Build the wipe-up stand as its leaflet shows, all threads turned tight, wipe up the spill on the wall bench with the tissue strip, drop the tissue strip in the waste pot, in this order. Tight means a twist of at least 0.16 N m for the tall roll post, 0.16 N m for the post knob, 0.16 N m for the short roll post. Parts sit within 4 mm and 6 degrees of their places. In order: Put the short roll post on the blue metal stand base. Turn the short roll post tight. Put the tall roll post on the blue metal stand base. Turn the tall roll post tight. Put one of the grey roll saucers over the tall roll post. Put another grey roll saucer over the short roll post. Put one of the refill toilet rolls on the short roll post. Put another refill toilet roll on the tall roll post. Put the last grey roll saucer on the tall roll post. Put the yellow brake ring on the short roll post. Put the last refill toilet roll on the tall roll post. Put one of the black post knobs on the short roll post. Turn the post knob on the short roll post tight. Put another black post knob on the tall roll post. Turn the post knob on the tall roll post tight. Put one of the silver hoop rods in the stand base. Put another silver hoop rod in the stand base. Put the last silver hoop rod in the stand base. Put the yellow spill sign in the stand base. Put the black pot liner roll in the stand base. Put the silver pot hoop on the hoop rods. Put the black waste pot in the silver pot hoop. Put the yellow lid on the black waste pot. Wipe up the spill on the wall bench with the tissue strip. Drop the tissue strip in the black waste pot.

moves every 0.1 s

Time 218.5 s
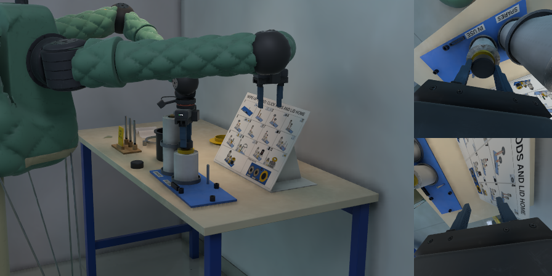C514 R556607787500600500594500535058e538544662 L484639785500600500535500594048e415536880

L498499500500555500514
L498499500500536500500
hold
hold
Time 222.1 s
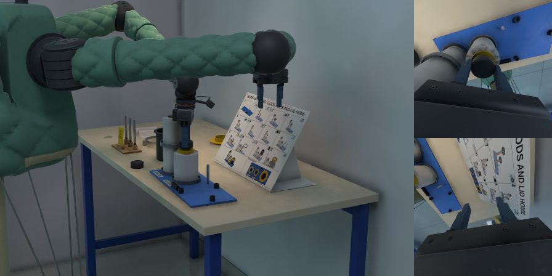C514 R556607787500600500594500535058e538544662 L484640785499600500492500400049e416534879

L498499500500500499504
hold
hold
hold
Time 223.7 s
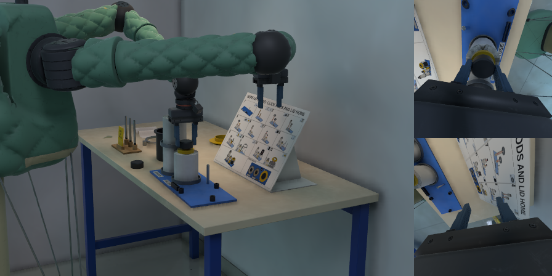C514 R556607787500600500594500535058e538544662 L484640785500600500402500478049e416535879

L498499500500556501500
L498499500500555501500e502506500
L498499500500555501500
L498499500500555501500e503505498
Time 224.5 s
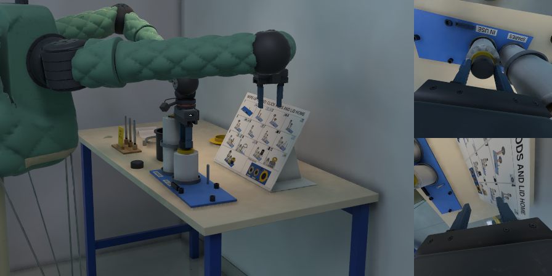C514 R556607787500600500594500535058e538544662 L484640785500600500466500594050e415536880

hold
hold
hold
hold
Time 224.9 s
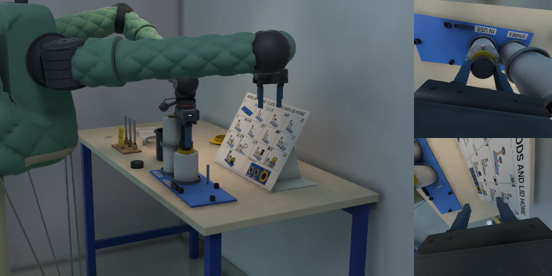C514 R556607787500600500594500535058e538544662 L484640785500600500469500595049e416536879

hold
L499499500500501499517
hold
hold
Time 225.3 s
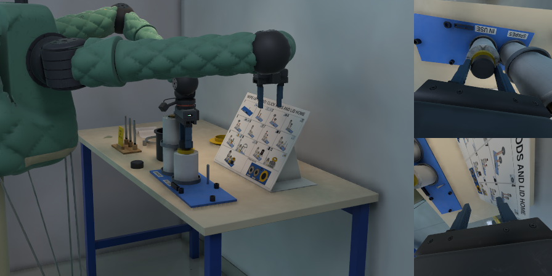C514 R556607787500600500594500535058e538544662 L484640785500600500469500595065e416536880

hold
L498498500500500500500
hold
hold
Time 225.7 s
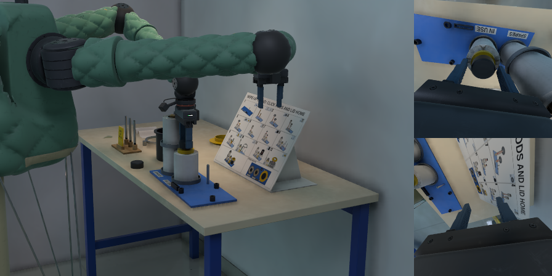C514 R556607787500600500594500535058e538544662 L484640785500600500470500595066e416536880

hold
L499499500500500500476
hold
hold
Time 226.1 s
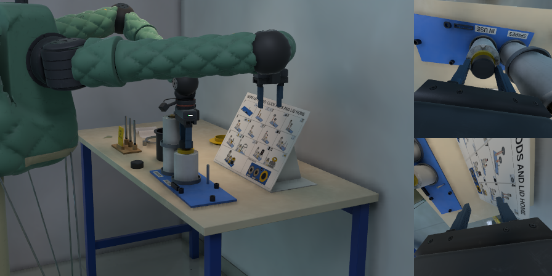C514 R556607787500600500594500535058e538544662 L484640785500600500470500595049e416536880

hold
hold
L499498500500500500492
L499498500500512500500
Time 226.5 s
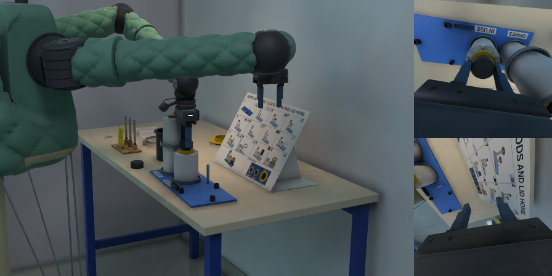C514 R556607787500600500594500535058e538544662 L484640785500600500470500595049e416536880

L499498500500534500500e502505499
L498498500500552500500
L498499500500560500500e502504499
L498499500500549500500
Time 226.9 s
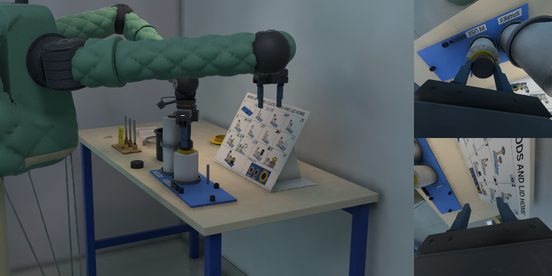C514 R556607787500600500594500535058e538544662 L484640785500600500528500596049e416536880

L498499500500527500500
hold
L499499499500503500500
hold
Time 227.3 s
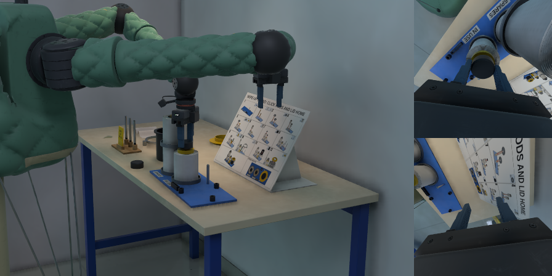C514 R556607787500600500594500535058e538544662 L484640785500600500549500587049e416536880

hold
L499499499500501499517
hold
hold
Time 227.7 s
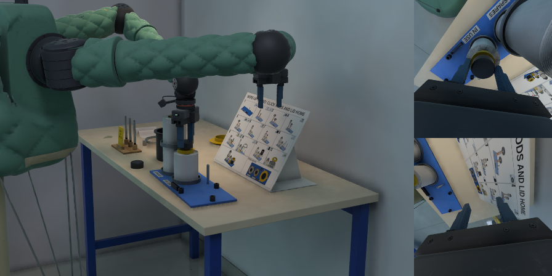C514 R556607787500600500594500535058e538544662 L484640785500600500549500587065e416536879

hold
hold
hold
L498487501
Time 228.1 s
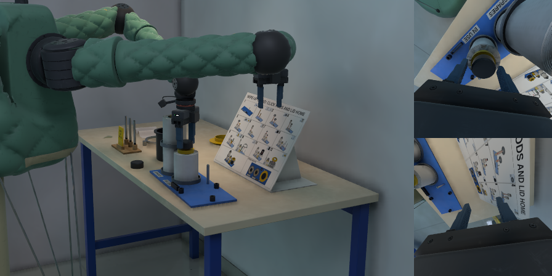C514 R556607787500600500594500535058e538544662 L484640785500600500550500587066e416536879

L498474501500499500500
L499461500500492500500e495481500
L498454499500483500503e494476499
L494447501500476500500e488471502
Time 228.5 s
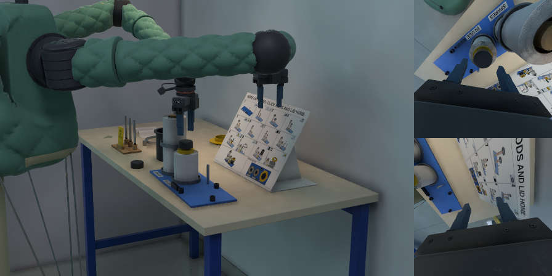C514 R556607787500600500594500535058e538544662 L484626785500600500539500592066e413528880

L486449505500472500500e483472505
L472462512500470500500e474477512
L458481517500469500500e467486519
L451500521500470500500e466496521
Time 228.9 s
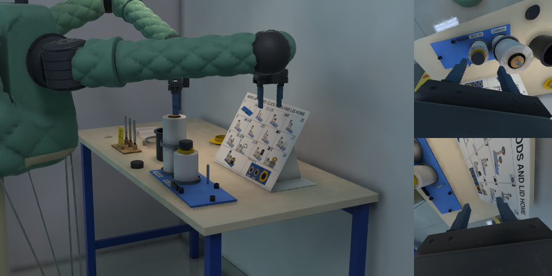C514 R556607787500600500594500535058e538544662 L474611789501600500498500600069e401516885

L451512522500470501503e467504523
L453520526500470501500e466508523
L457522529500470500500e463512524
L463521534500471500500e460514524
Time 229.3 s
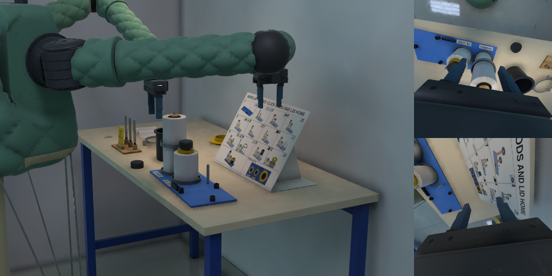C514 R556607787500600500594500535058e538544662 L455618800500600500457500590072e386517894

L466522539500471500500e457516524
L470522544500470500500e454517523
L476521545500470500500e456519520
L480526544500470501500e460522518
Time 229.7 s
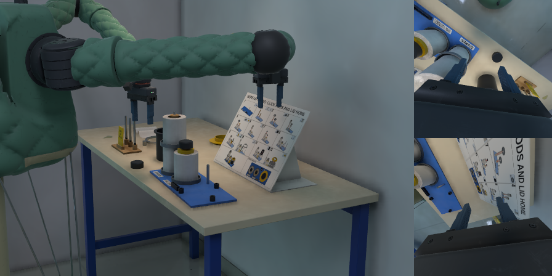C514 R556607787500600500594500535058e538544662 L443627817500600500423500564072e366523904

L483532542500470500500e466525514
L487540533501471500500
L489546526501470500500
L493546516501473500500
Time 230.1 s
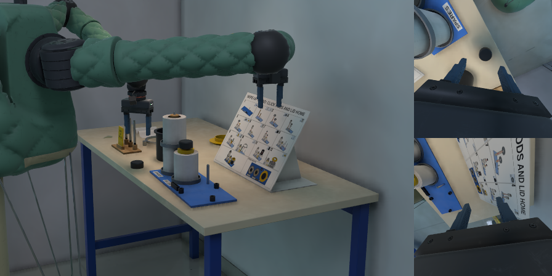C514 R556607787500600500594500535058e538544661 L438643831500600500404500526072e355534909

L495543510500475500500e503532504
L497535504500480500500e509524501
L498527502500485499500
L499518500501491499500
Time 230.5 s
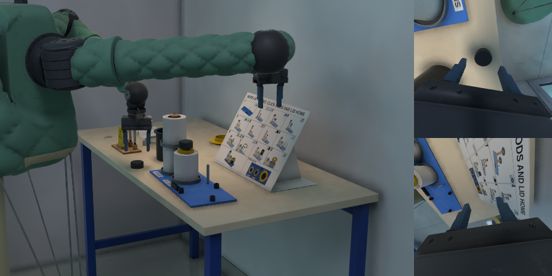C514 R556607787500600500594500535058e538544662 L437659834500600500400500496072e355544910

L499511500500494500500
L499504500500497500500
hold
hold
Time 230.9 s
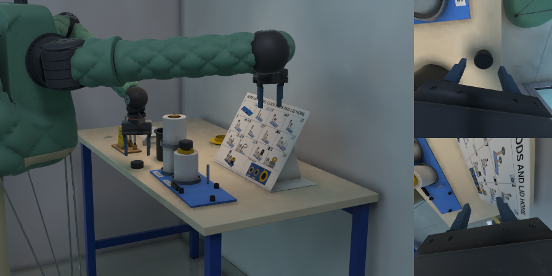C514 R556607787500600500594500535058e538544661 L437662834500600500400500491072e356547910

hold
hold
hold
hold
